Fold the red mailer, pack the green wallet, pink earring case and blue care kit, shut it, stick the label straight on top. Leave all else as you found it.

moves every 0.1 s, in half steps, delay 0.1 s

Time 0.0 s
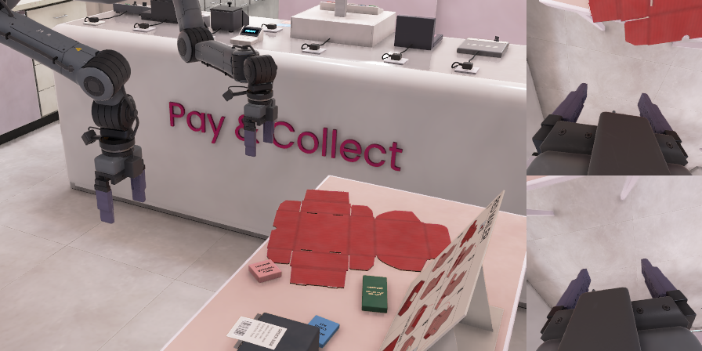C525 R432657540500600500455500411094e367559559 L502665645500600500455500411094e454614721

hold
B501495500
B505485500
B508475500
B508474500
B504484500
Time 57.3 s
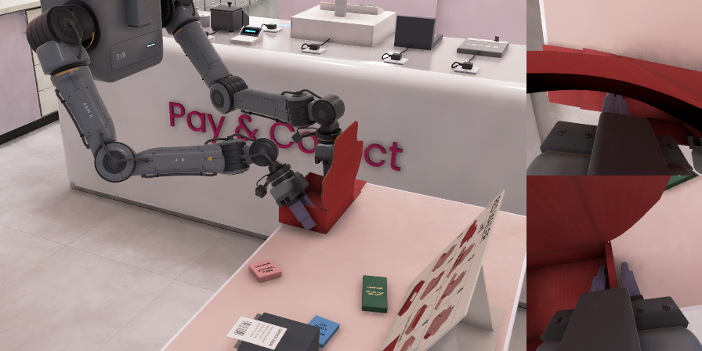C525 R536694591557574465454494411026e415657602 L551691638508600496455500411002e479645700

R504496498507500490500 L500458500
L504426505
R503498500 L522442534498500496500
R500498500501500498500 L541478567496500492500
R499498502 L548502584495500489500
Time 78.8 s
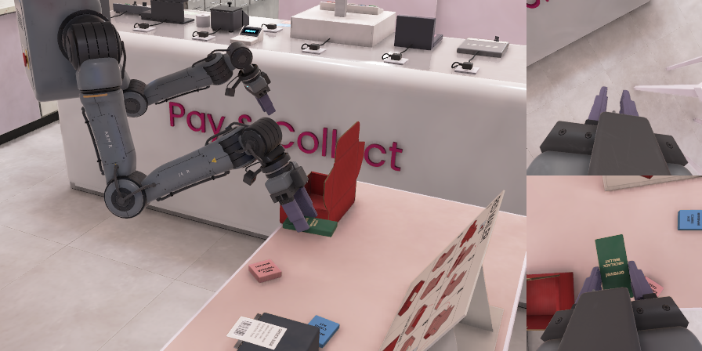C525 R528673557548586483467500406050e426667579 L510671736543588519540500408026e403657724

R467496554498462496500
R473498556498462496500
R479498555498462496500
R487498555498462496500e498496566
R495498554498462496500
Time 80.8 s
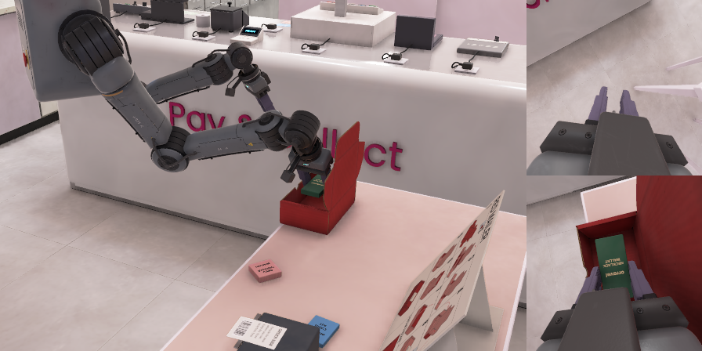C525 R540680615523586545588500453050e447657623 L510671736543588519540500408026e403657724

R498572498
R498540498498502500510
R500516500
R500504500
hold
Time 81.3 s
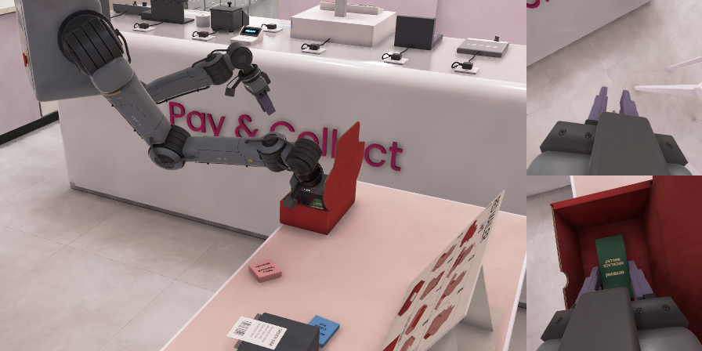C525 R540696615522587545589500455050e445657625 L510671736543588519540500408026e403657724

hold
hold
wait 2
R500454500
R500408498500502500518
R500396492500506500500
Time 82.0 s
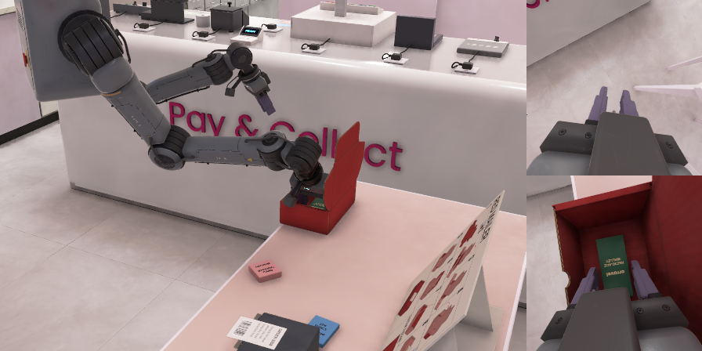C525 R540692616522587545589500455060e445657624 L510671736543588519540500408026e403657724

R493410484500512500500
R486444471502524500500e493512478
R482480459502534500500
R481498455500536498500
R482500457500536496500
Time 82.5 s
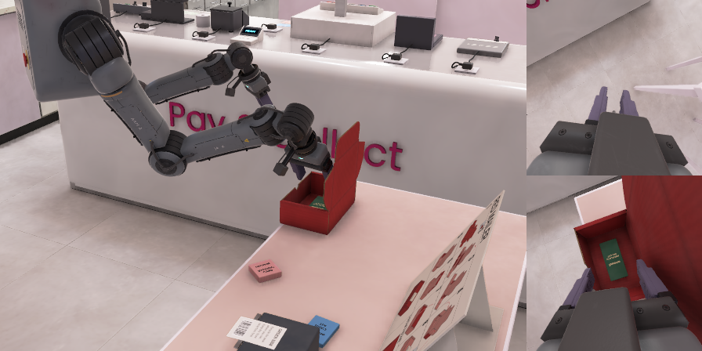C525 R538673609530586540579500439078e444659619 L510671736543588519540500408026e403657724

R482500457500538496500
R481502455500538496500
R481502453500536496500
R481502453502536498500
R481500455502538498500
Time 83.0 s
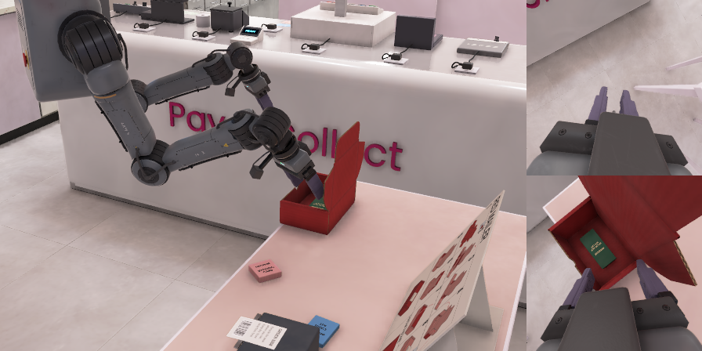C525 R533673597546585526553497416078e434664616 L510671736543588519540500408026e403657724

R479500455502538500500
R477502453500536502500
R479502453500536504500
R479502453502536504500
R477500453502538502500
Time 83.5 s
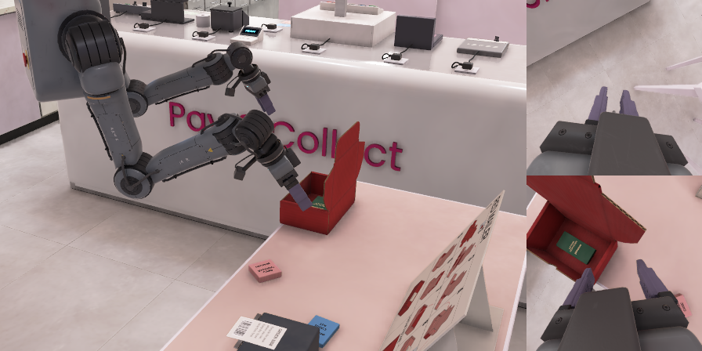C525 R527673585551585511524498403078e425668605 L510671736543588519540500408026e403657724

R477502455500538502500
R477502453500536502500
R477500451502536502500
R477500453502536500500
R475502455500536500500
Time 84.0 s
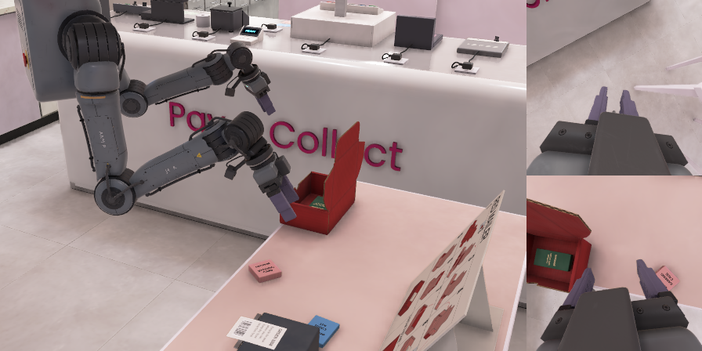C525 R521673572551586494488500401078e417669585 L510671736543588519540500408026e403657724

R475502455500538500500
R475502453500538500500e483470407
R477504455500538500500e487466413
R478510457500536500500e492466422
R478514461500536500500e496464430
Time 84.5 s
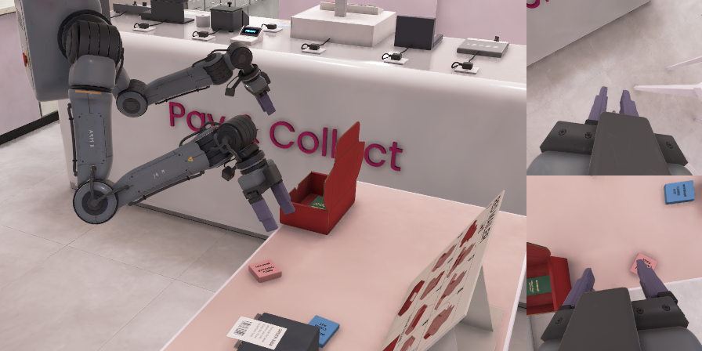C525 R515674560546586477454500411078e412662561 L510671736543588519540500408026e403656724

R480518463502538500500e500464436
R480522465502538502500e505464446
R482528469500536502500e507468454
R484530471500536502500
R482534473500536502500
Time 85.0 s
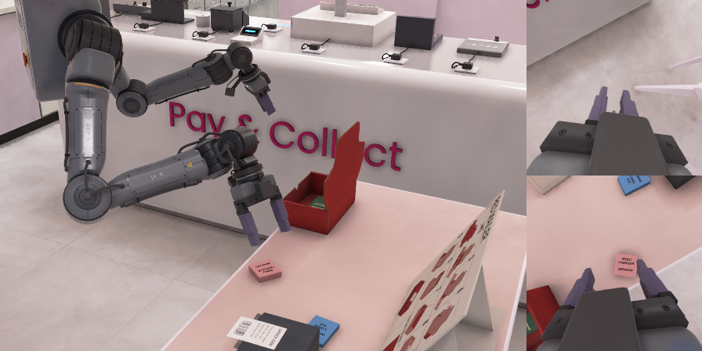C525 R509679549534586463426500433078e412653545 L510671736543588519540500408026e403657724

R487532477500534500500
R491522484500522500500
R496510494
hold
hold
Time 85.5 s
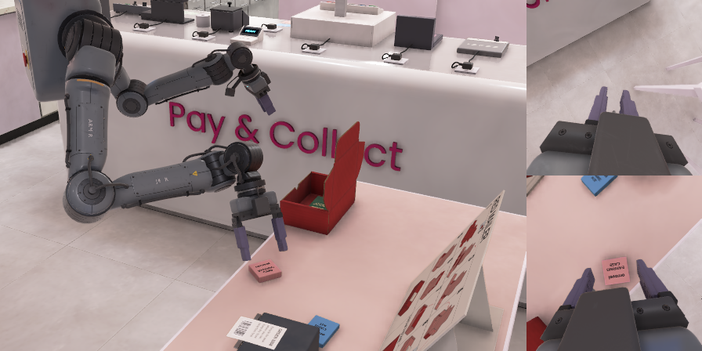C525 R506686543522586455410500455078e414649540 L510671736543588519540500408026e403657724

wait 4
L500498498
hold
hold
hold
R502524502500500500497
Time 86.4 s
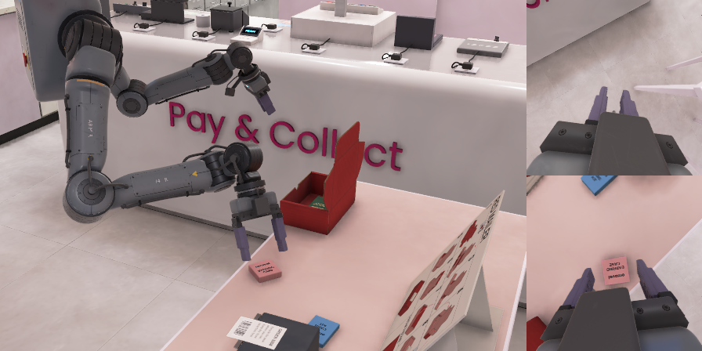C525 R506686543522586455411500455078e414649540 L510671735543588519540500408026e403657724

R502548504500500500496
R500550506 L498500502
R500536502500498500497
R500518500
R500504500500500500497
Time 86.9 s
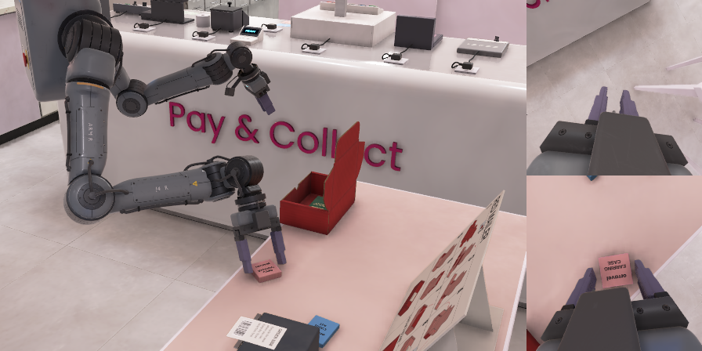C525 R506696544522587455411500455072e412654546 L510671736543588519540500408026e403657724

hold
R500500500500500498497
R500500500
R500500500500500500497
hold
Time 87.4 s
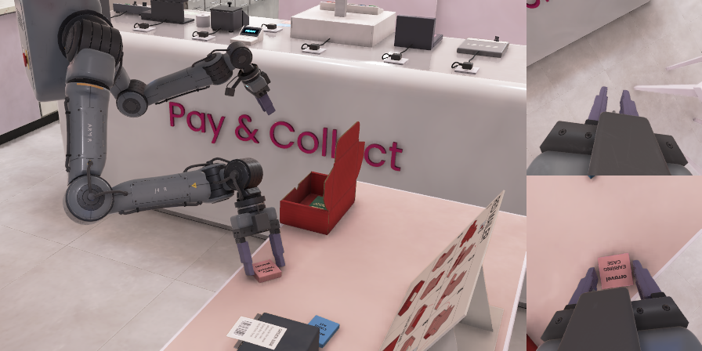C525 R506696544523586455411500455066e412654546 L510671736543588519540500408026e403657724

R500500500500500500497
hold
R498500500500500500497
hold
R500500500500500500497
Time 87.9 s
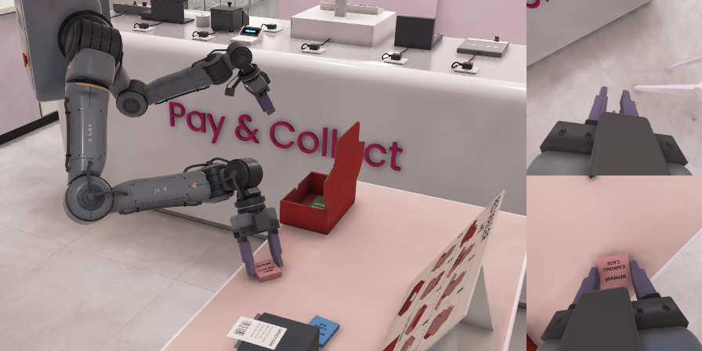C525 R506696544523586455411500455057e412654546 L510671736543588519540500408026e403657724

hold
hold
hold
R504462506500496500500
R509424514500492500500
R520408531500484500500 L502500498
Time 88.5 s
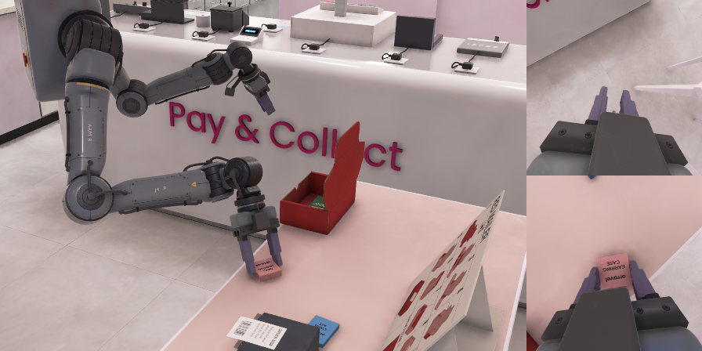C525 R506696544523587455411500455055e413653544 L510671736543588519540500408026e403657724

R529416552500476498500
R538442578500474496500
R547470592500474494500
R551486597500474496500
R550494601500474498500
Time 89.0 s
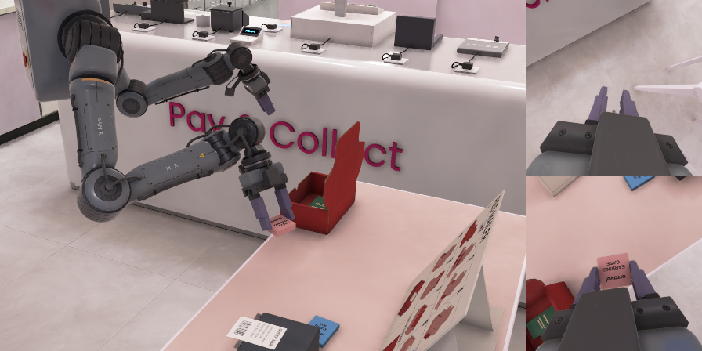C525 R515675561535585461423502436055e424647539 L510671736543588519540500408026e403657724

R550496601500474500500
R550498603502474500500
R550498603502474502500
R548500604500474502500
R546508600500474504500
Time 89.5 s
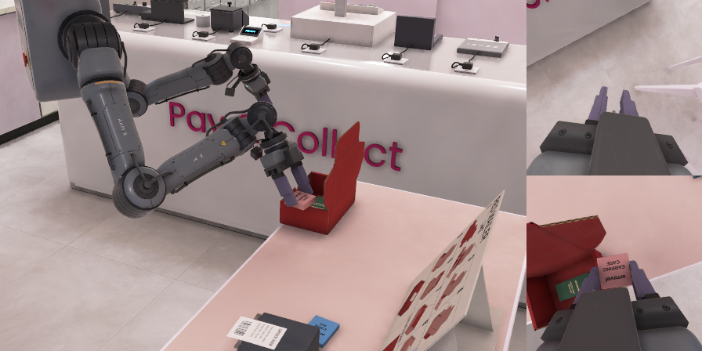C525 R527674586542585469439502421055e440652552 L510671735543588519540500408026e403657724

R541522590500478504500
R525558557500486504500
R509588522
R498580502
R496552496500500498510
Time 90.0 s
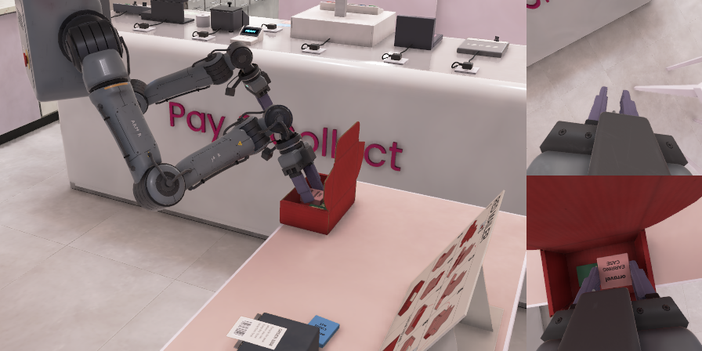C525 R537685608544587477454500411055e445657568 L510671736543588519540500408026e403657724

R500524496
hold
hold
hold
hold
R500454500
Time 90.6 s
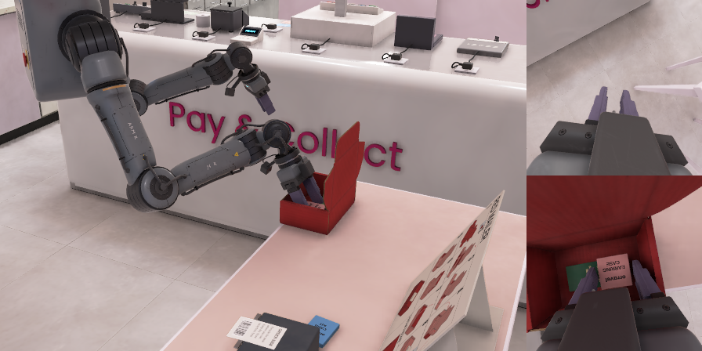C525 R537692607545586477454500411065e442659569 L510671736543588519540500408026e403657724

R498408496
R493404476502508496500
R479426455506518494500
R462460434506528496500
R453486416506536498500e480470429
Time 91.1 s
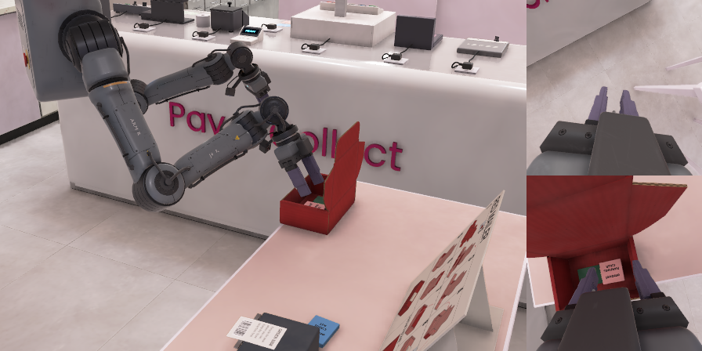C525 R535674602546586476449503414065e446654561 L510671736543588519540500408026e403657724

R453496410506538498500
R455498408504538498500
R461500408504538498500
R471500407506538500510
R481500407506538500500
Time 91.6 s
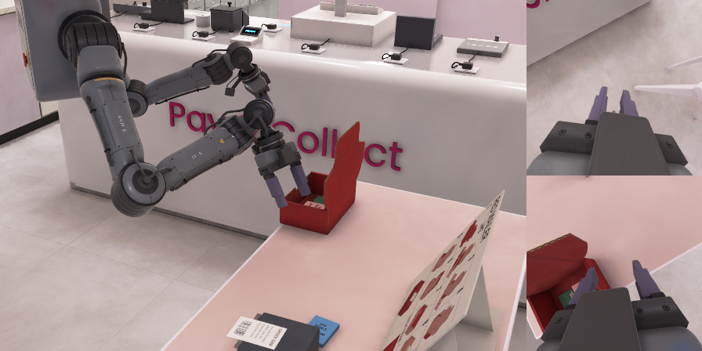C525 R523672581539586466425508435065e438647544 L510671736543588519540500408026e403657724

R491502406504538502500
R501502406504538504500
R509504407504536504500
R515504407504536506500
R519504407504536506500
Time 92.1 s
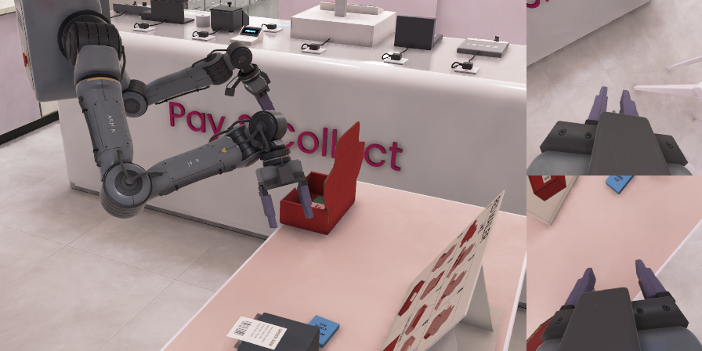C525 R520672555524588460407510466075e434646541 L510671736543588519540500408026e403657724

R521504409506536508500
R521504411507536510500
R521504411506536508500
R521502409504538504500
R523504407502538502500
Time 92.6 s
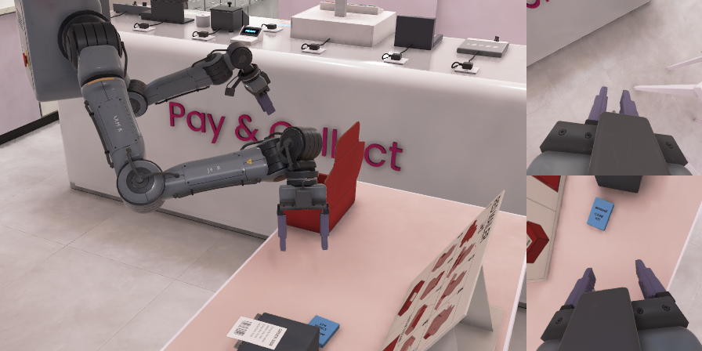C525 R526674527502592461400503504075e443645544 L510671736543588519540500408026e403657724

R525506406502536500500
R523516413502536500500
R518528419502538500500
R512546431502536500500
R509556443502532500500
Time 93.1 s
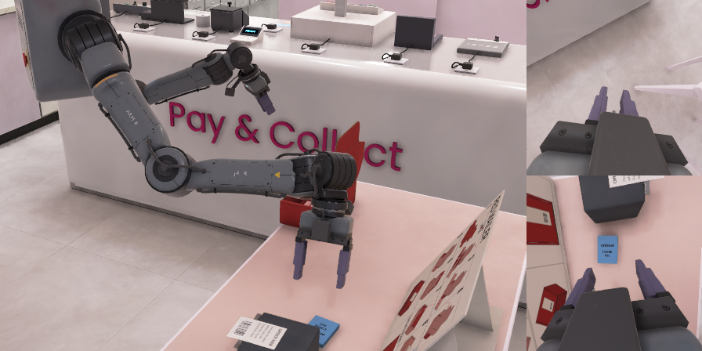C525 R531678503487594467408501539075e459638550 L510671736543588519540500408026e403657724

R506540470502520500500
R505514490
R502502496498502498500
hold
hold
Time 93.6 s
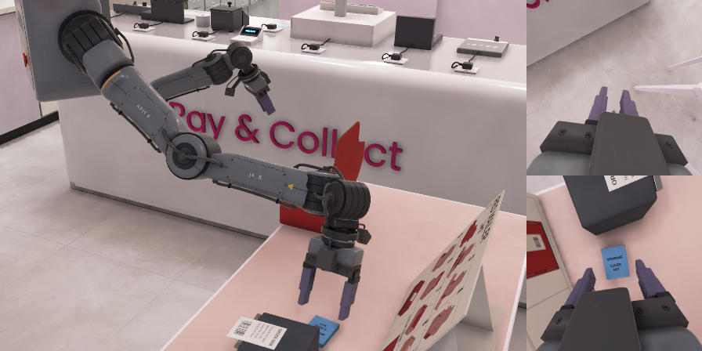C525 R532686495481594472416500554075e468632554 L510671736543588519540500408026e403657724

R502498500
hold
hold
R498526494500500500497
R493552488
R496552492
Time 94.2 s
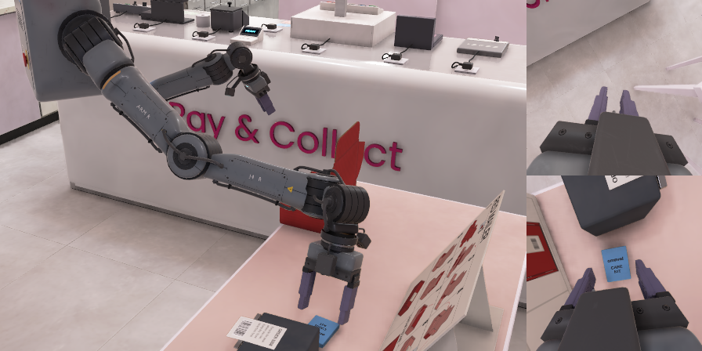C525 R532688494482594471416500554075e468632554 L510671735543588519540500408026e403657724

R498538496500498500497
R502520500
R502506500498500500497
R500500500
R500500500500500500497
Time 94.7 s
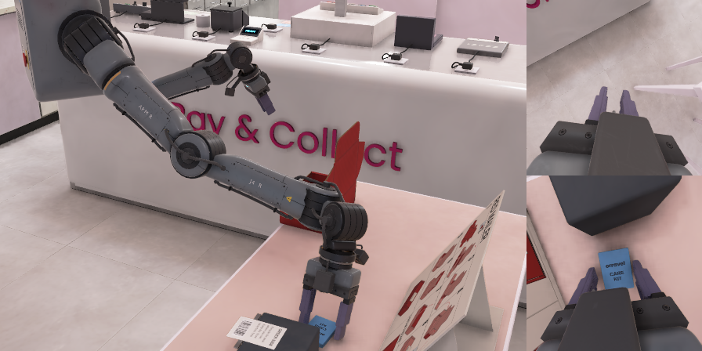C525 R532697493482594471416500554066e470631556 L510671736543588519540500408026e403657724

hold
R500500500500500500497
hold
R500500500500500500497
hold
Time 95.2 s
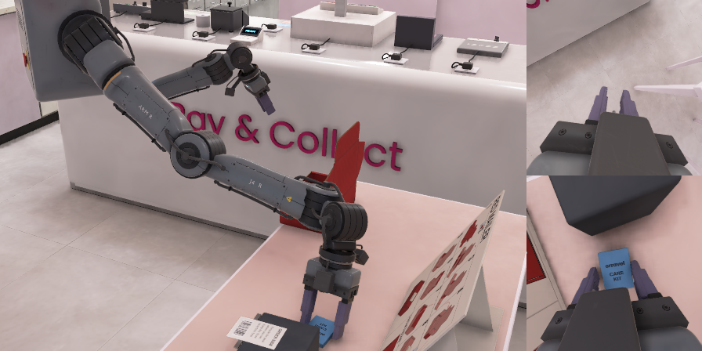C525 R532697493482594471416500554060e470631556 L510671736543588519540500408026e403657724

R500500500500500500497
hold
R500500500500500500497
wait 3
R494462506500494500500
R489426515500488500500
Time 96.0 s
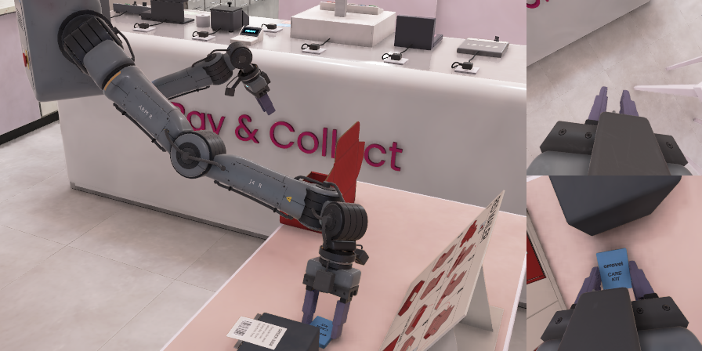C525 R532697493482594471416500554052e470631556 L510671736543588519540500408026e403657724

R480420535500478500500
R473428558500468500500
R474448582500464500500
R479466595502464502500
R484480603502464500500
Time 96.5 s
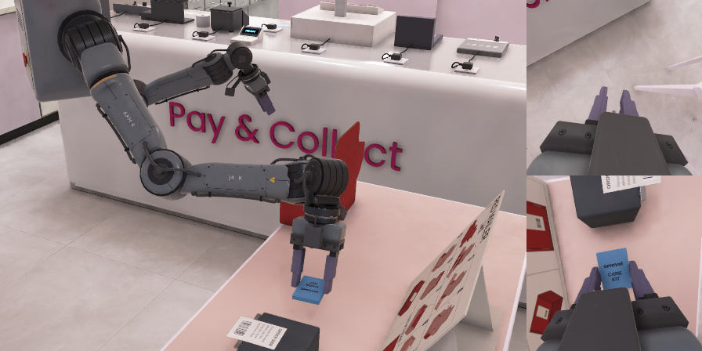C525 R527678505490594467406501533052e453641547 L510671735543588519540500408026e403657724

R486488603500464498500e446532499
R488494603496464494500e448534509
R490494603495466488500e454524505
R492492605495466486500
R492492605495466488500
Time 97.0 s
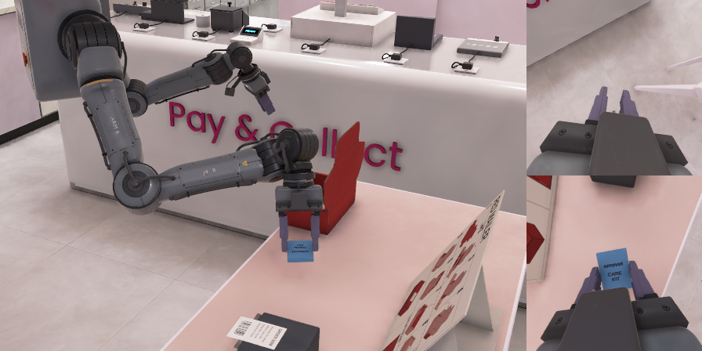C525 R523675533506593463400506499052e438648546 L510671736543588519540500408026e403656724

R492492607497464490500
R492494609498464492500
R498494608498464494500
R504494608498464496500
R516496609500464498500
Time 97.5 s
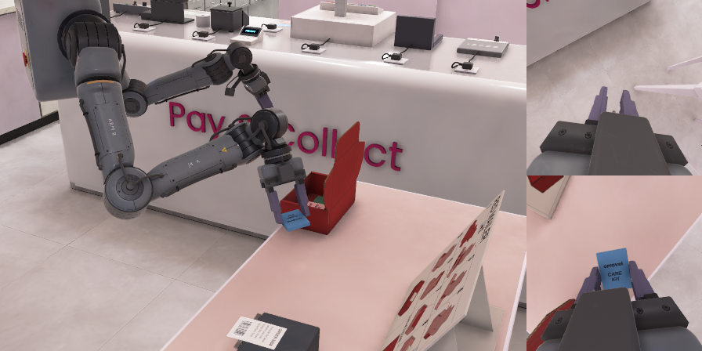C525 R521673563526590465407514466052e434650546 L510671736543588519540500408026e403656724

R528498607500464500500
R538500604498462500500
R546502602498464502500
R552502599498464504500
R553502597498464504500
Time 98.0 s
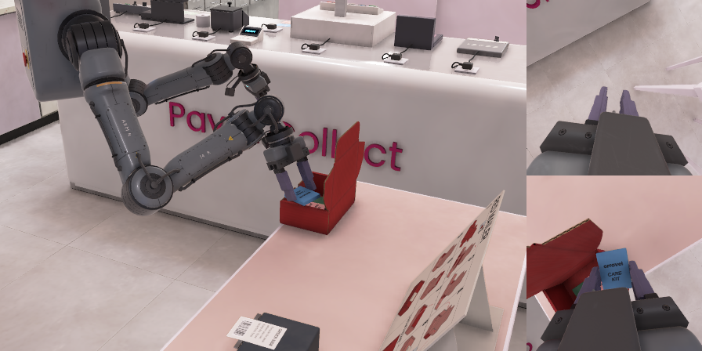C525 R529672592537589475424513436052e443654558 L510671735543588519540500408026e403656724

R553504597498464504500
R549506595498466506500
R545516586497468510500
R536534570495474514500
R518564541495484514500
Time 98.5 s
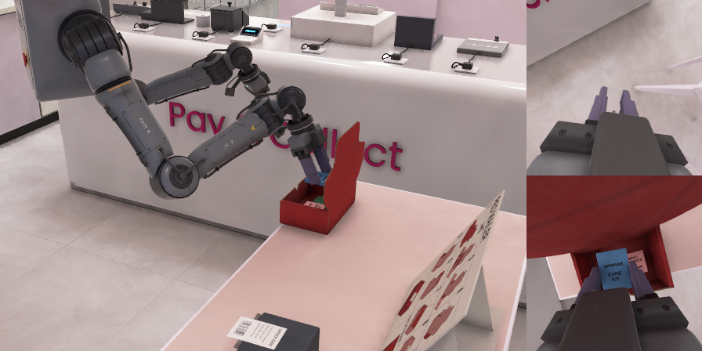C525 R542674616538591484446508416052e454656580 L510671736543588519540500408026e403656724

R503588514497494510500
R496578498498500506500
R498548496500500502510
R502520498
hold
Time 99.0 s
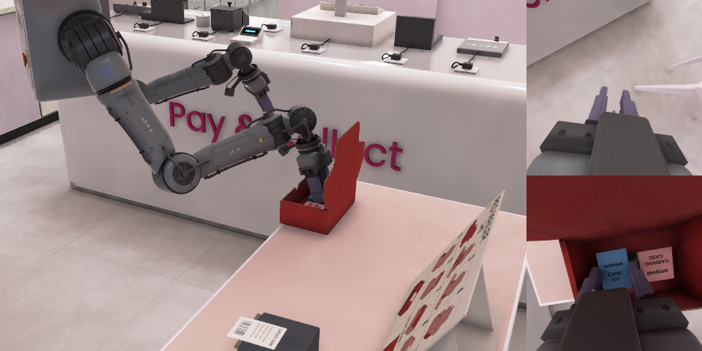C525 R545692623530594484455500411052e453658590 L509671736543588519540500408026e403656724

hold
hold
hold
R500458500
R500416500500500498500
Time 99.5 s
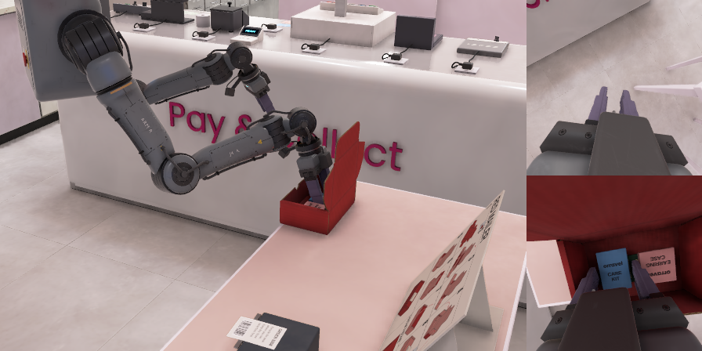C525 R545692623530594484455500411062e452658590 L510671736543588519540500408026e403656724

R502406504503498488500
R496420508507492480497
R481442513507484480500
R475462517503478482500
R485480513501484488500
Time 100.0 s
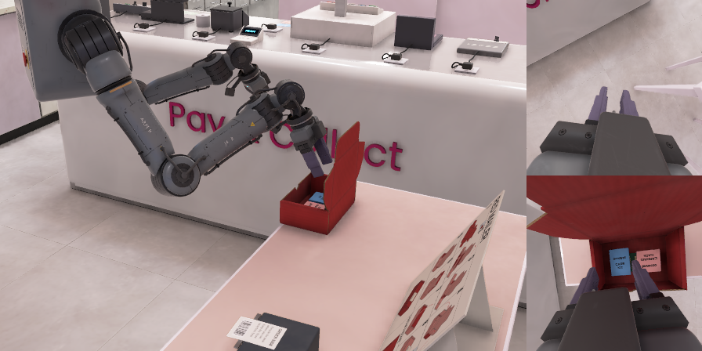C525 R543671626544589492463510408059e453657584 L510671736543588519540500408026e403657724

R496494504500494496497
hold
R500500502500500500497
hold
R500500500500500500497
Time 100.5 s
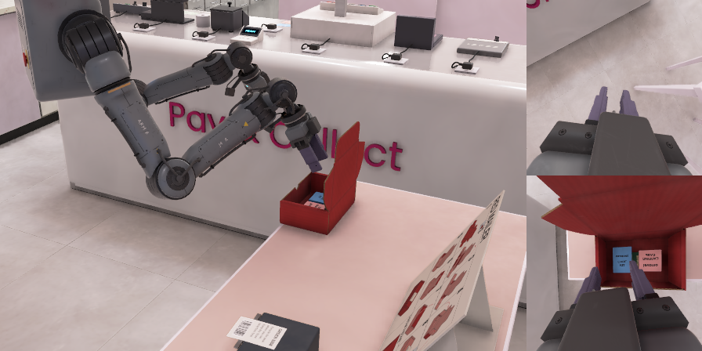C525 R542669627548588494468511406053e450659583 L510671736543588519540500408026e403656724

hold
R500500500500500500497
hold
R500500500500500500497
hold
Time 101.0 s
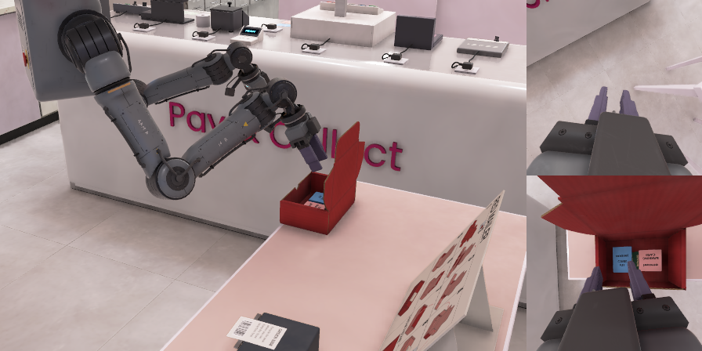C525 R542669627548588494468511406047e450659583 L510671736543588519540500408026e403656724

R500500500500500500497
hold
R500500500500500500497 B501501495
B502503486
R502500500500500500497 B502506476
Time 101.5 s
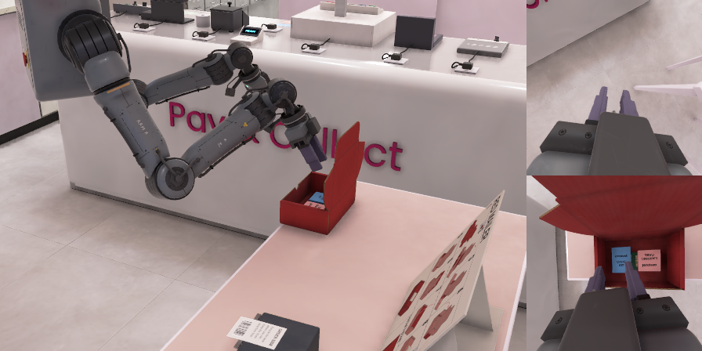C525 R542669625548588493467511406038e450659582 L511671735543588518539500408026e403656724

B503508466
R498500500500500500497 B505510456
B507512447
R502500500500500500497 B507513440
B508514434
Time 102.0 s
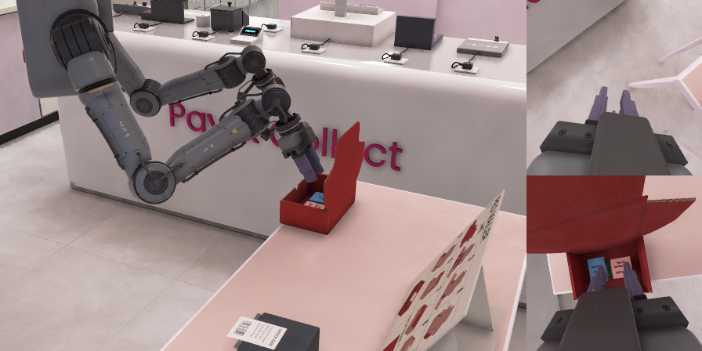C525 R537669605546587486453511413029e440659578 L523671718546588511524500403026e414656725

B508516429
B509517425
B509517422
B510517422
B510517422
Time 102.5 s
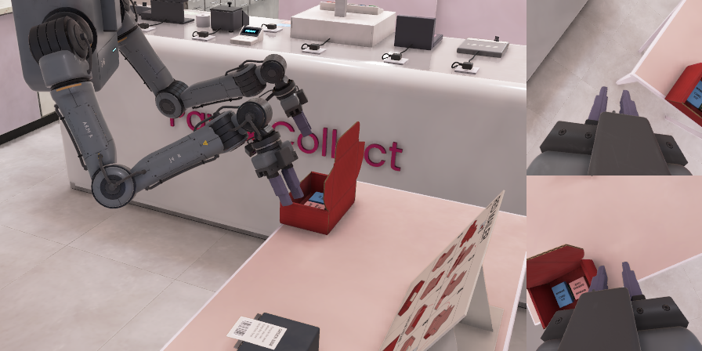C525 R520669572541588474430511429029e420659573 L539671684547588498495500400026e435656721

B509516424
B508516428
B508515433
B508514438
B507512446
